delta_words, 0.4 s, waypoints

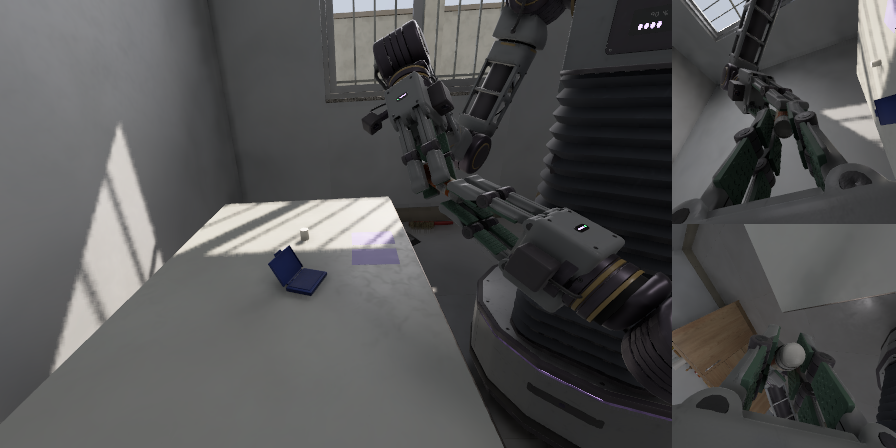R 129 116 419, 8 73 -68, 65 48 59, 21. L 158 132 373, -50 -30 81, -16 95 26, 19. Camera 358, -2 39 92, 100 5 0

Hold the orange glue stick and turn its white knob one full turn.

R right 1 away 1 tipaway 0 close 9 L down 1 tipaway 0 open 31
